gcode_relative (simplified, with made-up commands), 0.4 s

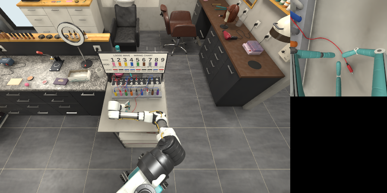R 529 -293 920, -2 -42 -91, -43 82 -37, 24, tips 0 -19 168, 16 9 168, -16 9 168. Base. Head -42 57. Camera 27 -54 2044, 40 -35 -85, -66 -75 0

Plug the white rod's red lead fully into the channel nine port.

G91 G1 X0.4 Y26.7 Z-26.7 A14.0 B-0.5 C0.6 S24.3
